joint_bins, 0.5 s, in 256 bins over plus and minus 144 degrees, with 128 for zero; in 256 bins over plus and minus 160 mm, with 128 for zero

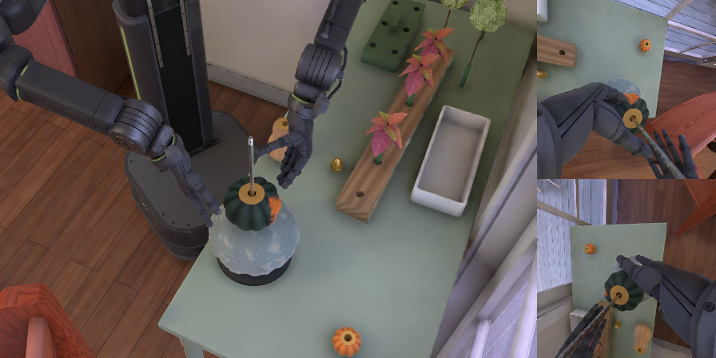R joints 73 59 -87 94 -87 44 -54, 586 -207 293, 31 88 -35, 22 -42 -88, 41, tips 58 74 73, 29 123 78, 5 132 82, -19 125 78, -41 104 69. L joints 81 9 -95 64 94 -47 128, 607 -122 291, 0 -92 -39, -35 -36 86, 81, tips 16 10 103, 18 -90 104, 3 -90 105, -10 -90 102, -25 -89 85. Torso joints 808. Base. Camera 1139 -499 1179, -47 33 -82, 56 83 0

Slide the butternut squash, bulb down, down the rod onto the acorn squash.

130 131 129 131 126 130 133 129 128 128 128 128 128 128 128 128 128 128 128 128 128 128 128 128 134 125 138 119 134 129 255 128 128 128 128 128 128 128 128 128 128 128 128 128 128 128 128 128 128 128
